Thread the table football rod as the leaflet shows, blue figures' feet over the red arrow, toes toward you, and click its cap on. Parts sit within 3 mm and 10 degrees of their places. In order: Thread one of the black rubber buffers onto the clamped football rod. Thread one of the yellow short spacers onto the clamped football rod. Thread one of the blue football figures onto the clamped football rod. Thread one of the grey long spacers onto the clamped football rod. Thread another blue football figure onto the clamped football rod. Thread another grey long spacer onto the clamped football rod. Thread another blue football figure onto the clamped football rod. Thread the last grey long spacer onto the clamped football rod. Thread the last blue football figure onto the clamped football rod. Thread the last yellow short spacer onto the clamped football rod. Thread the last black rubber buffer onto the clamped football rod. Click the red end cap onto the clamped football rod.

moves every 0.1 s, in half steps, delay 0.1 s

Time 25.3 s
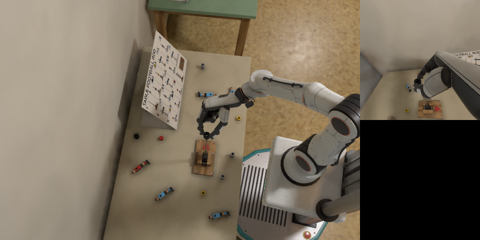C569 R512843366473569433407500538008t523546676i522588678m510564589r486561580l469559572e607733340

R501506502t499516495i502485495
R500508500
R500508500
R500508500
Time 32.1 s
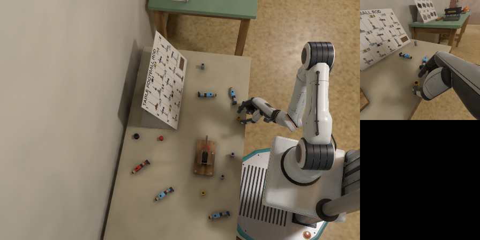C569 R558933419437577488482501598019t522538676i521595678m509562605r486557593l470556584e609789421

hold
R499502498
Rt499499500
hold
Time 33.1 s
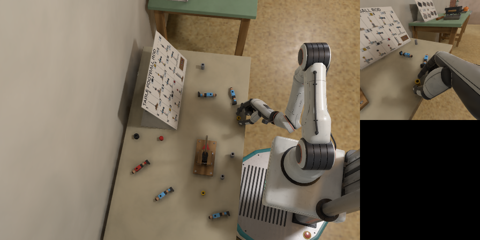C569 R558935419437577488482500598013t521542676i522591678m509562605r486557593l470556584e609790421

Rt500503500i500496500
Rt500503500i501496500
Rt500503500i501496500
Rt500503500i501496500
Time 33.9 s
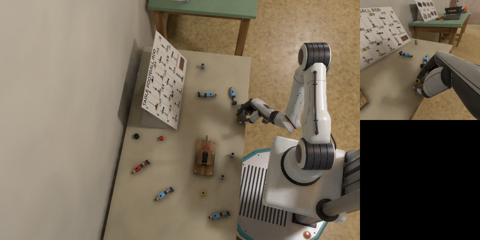C569 R558935419437577488482500598005t522546676i523584678m509562605r486557593l470556584e609790421

Rt501516495i502485495r500500496l501501496
Rt501516495i502485495m500500495r500500496l501501496
Rm500500495r500500496l501501497
Rr500501496l501501497
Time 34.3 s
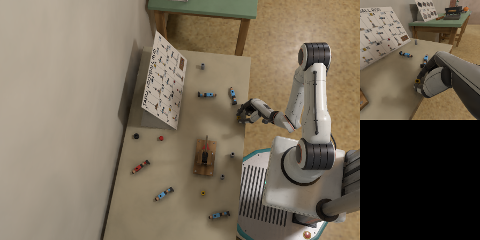C569 R558935419437577488482500598003t522548676i522583677m509562598r486557587l470557579e609790421

R499496498m500500496r500501496l500501497
R499482498m500500496r499501496l500501497
R499466498
R492446496500490500500m500500496r499501497l500501497
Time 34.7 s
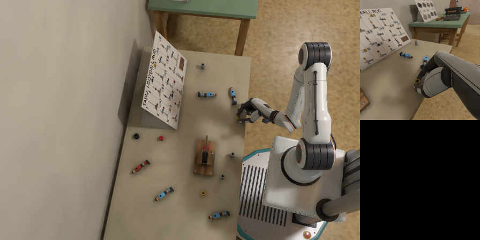C569 R558931419437577489482500598003t522548676i522583677m510562594r486558583l470558575e609786419

R481426494500480500500
R463410489500472500500m500501497r500502498l500501498
R447398483500466500500
R439392479500464500500m500502498r500502498
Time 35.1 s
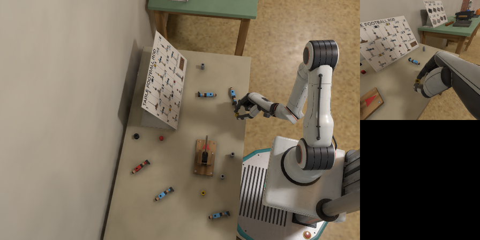C569 R551913416440577477464500593004t522548676i522583677m510563590r486560580l469559573e605764406

R441392478500464500500
R442390476498464501500
R447384476498466501500
R452384472499470503500
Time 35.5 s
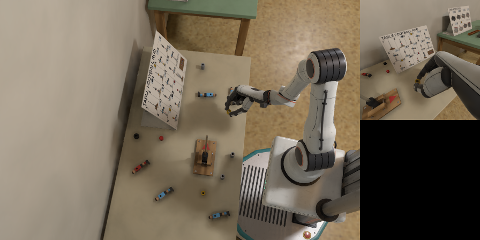C569 R539889411448577462442500581004t522548676i522583677m510565589r486561579l469559572e600744381

R455382466499470503500
R455384456498472501500
R456386447498472501500
R458394439498474501500
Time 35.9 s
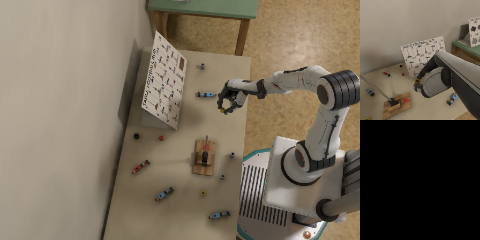C569 R529864401457577453426500568004t522548676i522583677m510565589r486561579l469559572e603734355

R457400430498474501500
R456410421498474501500
R455418414497474502500
R457432413497476502500
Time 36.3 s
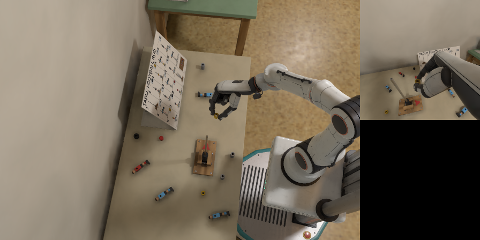C569 R520845384467577446415500553004t522548676i522583677m510565589r486561579l469559572e610733335

R459450419497480502500
R464468430497482502500
R471482440497482502500
R480500460497486502500
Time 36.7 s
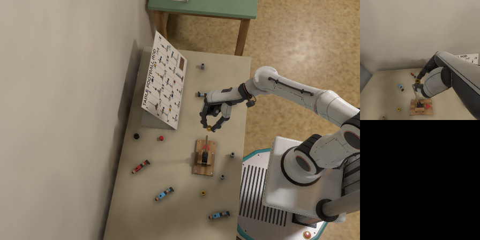C569 R513837369475577442408501540004t522548676i522583677m510565589r486561579l469559572e615733330

R491514480
R497514492
hold
hold
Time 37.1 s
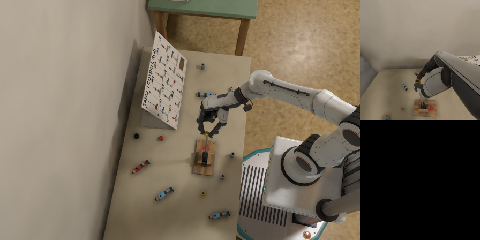C569 R511840366476577440407500538004t522548676i522583677m510565589r486561579l469559572e613733332

hold
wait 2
R501500502
hold
hold
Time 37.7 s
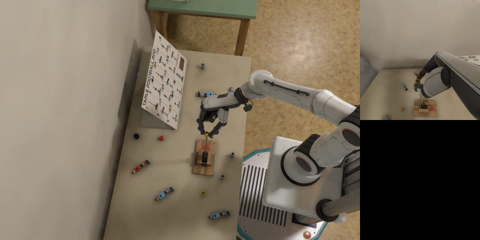C569 R511840366476576440407500538004t522548676i522583677m510565589r486561579l469559572e613733333

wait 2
R503502501
R503504501
R500506500
R500508500
R500510500
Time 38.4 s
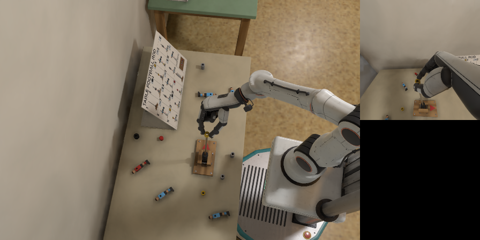C569 R512841366476576440407500538004t522548676i522583677m510565589r486561579l469559572e612733333

R500510500
R500508500
R502508499
R503508501
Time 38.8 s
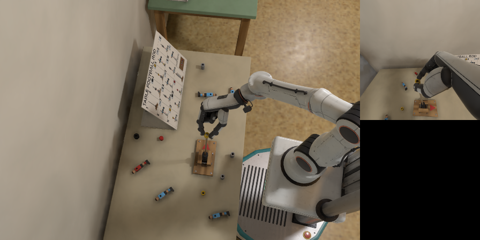C569 R512843366476576440407500538004t522548676i522583677m510565589r486561579l469559572e611733335

R501510502
R498508501
R500506500
R500504500
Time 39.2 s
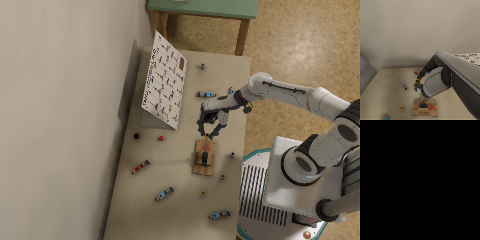C569 R512845366476576440407500538005t522548676i523583677m510565589r486561579l469559572e610733336

hold
hold
hold
R500514500
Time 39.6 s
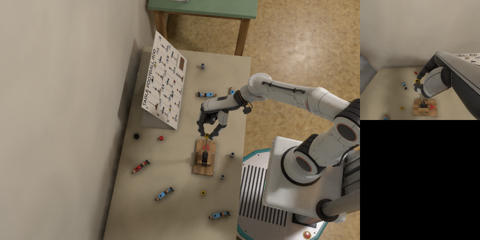C569 R512845366476576440407500538005t522548676i522583677m510565589r486561579l469559572e610733336

R500530500
R498546501
R501560502501500502500
R500574500
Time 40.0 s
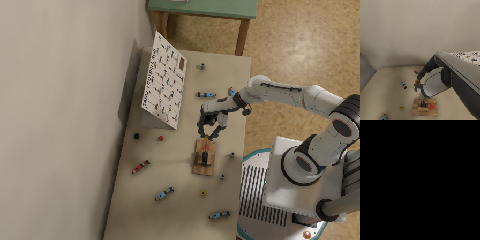C569 R512853366476576440407500537005t522547676i523582677m510564589r486561579l469559572e604733343

R500582500
R501588502
R501588502
R500590500
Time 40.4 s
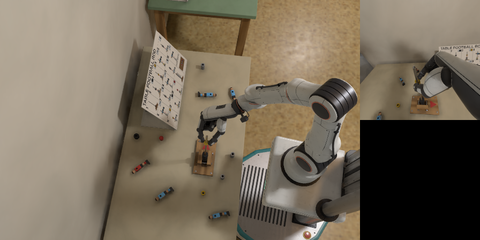C569 R512871366476576440407500537005t522547676i523582677m510564589r486561579l469559572e590737360

R498586501
R501586502
R500586500
R500580500
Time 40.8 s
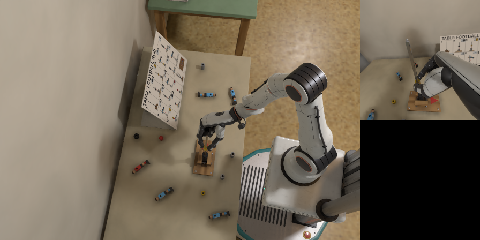C569 R512891366476576440407500537005t522547676i523582677m510564589r486561579l469559572e576748377

R501572502
R501558502t500517495i502487496
R500546500
R500532500
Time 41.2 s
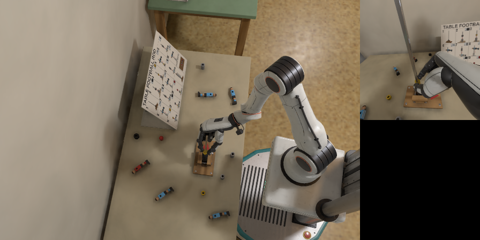C569 R512906366476576440407500537005t522547676i523582677m510564589r486561579l469559572e568759387

R501522502
R501510502
R500502500
hold
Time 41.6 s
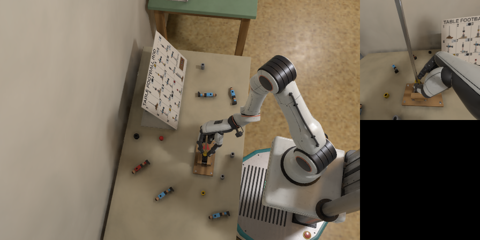C569 R512910366476576440407500537005t522547676i523582677m510564589r486561579l469559572e566762389

hold
R499498503t500509498i501493498
Rt499500500i500499500
Rt500499500i500501500
R501498502t500499500i500502500
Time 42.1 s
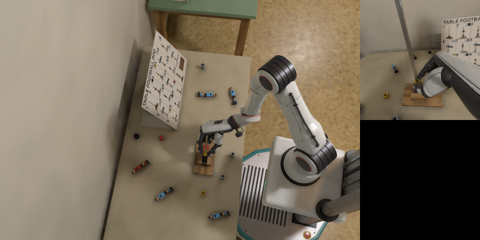C569 R512910366476576440407500537007t522545677i522583678m510564589r486561579l469559572e566762389

R502498503t500499500i500503500
R503496505t500498500
R506494513t500493500i499509500m500498506r500500504l501497503
R509488523m500499505r500498505l501497505
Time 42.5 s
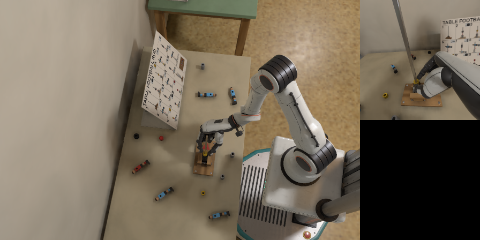C569 R512910368476577440407500537012t522542677i522587678m510564590r486561580l469559573e567762389

R513478544500506500500t500496500i499507500m499498510r500497510l501497508
R512466560500514500500m499500507l501499506
R489444558497522499500m499501506r500500505l501499504
R460420547496526501500m500501505r500500503l500500502
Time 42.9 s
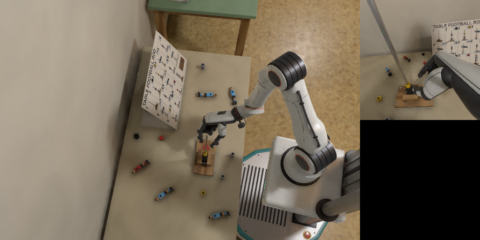C569 R513902379469576442412500547019t522538677i522595678m509562600r486558590l470556581e575756388

R432408525498528501500m500500503r500500503l500500503
R417408503498526501500m500500503
R411414484498522501500m500500502r500499502l501500502
R407418471499518503500m500500502
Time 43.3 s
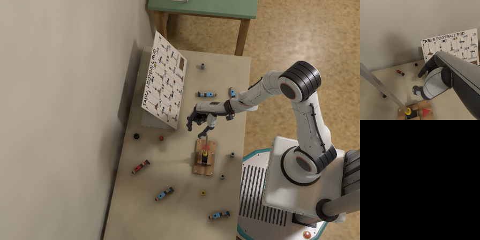C569 R495883383459575448422501563019t522538677i522595678m509563603r486558593l470555584e579743369

R406424458499516503500m500499502
R404430449499516503500
R406438438499514503500
R408446430498510504500
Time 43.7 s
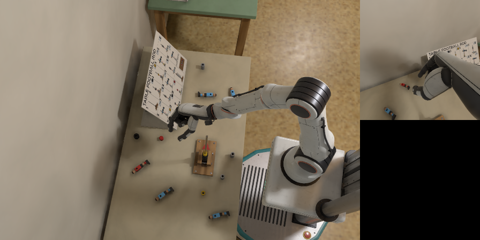C569 R474868373452574453430501572019t522538677i522595678m509562605r486557593l470555584e581738354

R411462416498508504500
R419478407499506503500
R440508403
R460534399499502503500
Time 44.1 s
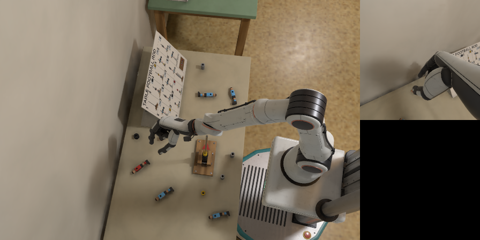C569 R456864354450573454433501574019t522538677i522595678m509561605r486557593l470555584e576739346

R492570411
R517592425
R536610443499502503500
R547614458499504503500
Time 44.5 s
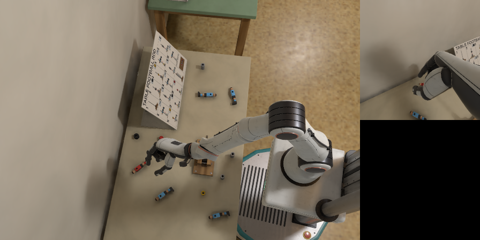C569 R457882337448573455434500575019t522538677i522595678m509561605r486557593l470555584e561747341

R551616472499504503500
R552616481498504501500
R547616487497506499500
R535606488500508500500
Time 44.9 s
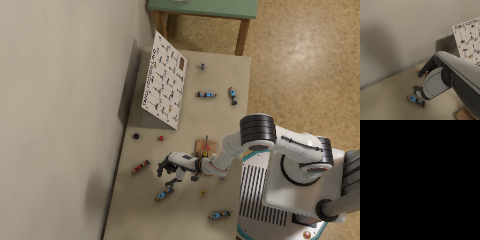C569 R467908332446572456437500578019t522538677i522595678m509561605r486557593l470555584e541763337

R521588488500508500500
R511574488500506500500
R500556490500504500500
R496536491500504500500
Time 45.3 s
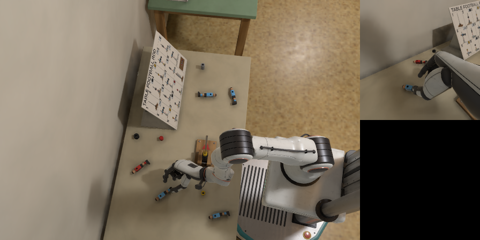C569 R469925329444572459440500580019t522538677i522595678m509561605r486557593l470555584e530779332

R497516495
hold
hold
hold
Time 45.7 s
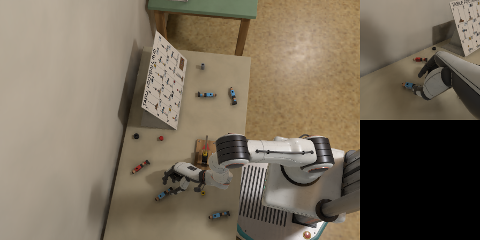C569 R469927329444572460441500581019t522538677i522595678m509561605r486557593l470555584e529782330

hold
hold
R503496501
hold
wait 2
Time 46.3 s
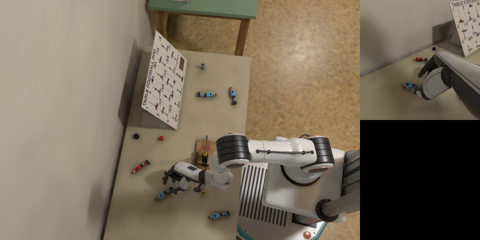C569 R469927328444572460441500581019t522538677i522595678m509561605r486557593l470555584e530781330

R492502491
R480508482
R472514473
R471518472500502500500
R474522477
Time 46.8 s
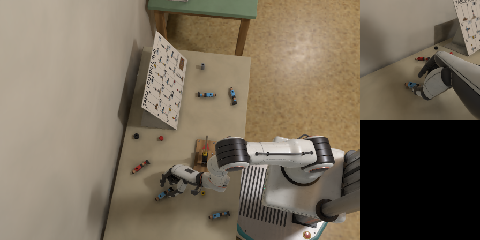C569 R464929324444572459441500581019t522538677i522595678m509561605r486557593l470555584e528785326

R483524485
R492522491
R498514497
R500506500
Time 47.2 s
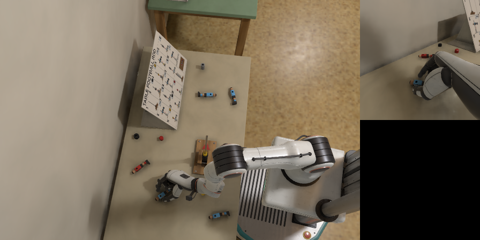C569 R460935321443572460442500581019t522538677i522595678m509561605r486557593l470555584e527790324

hold
hold
R504498499t500503500i500498500
Rt500505500i500496500
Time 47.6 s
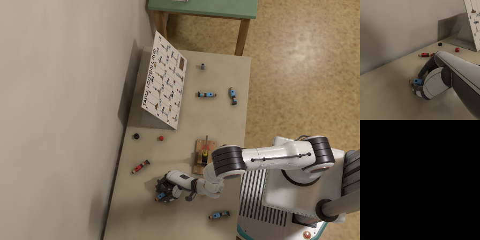C569 R460935321443572460442500582018t522539677i522594678m509561605r486557593l470555584e526790323

R502498499
Rt500504500i500496500
Rt499504500i500496500
Rt499504500i500496500
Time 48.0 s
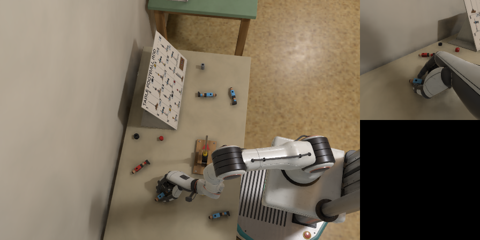C569 R460935320443572460442500582010t522544677i522590678m509561605r486557593l470555584e526790323

Rt499504500i500495500
Rt500504500i500495500
Rt500504500i500495500
Rt500501500i500499500
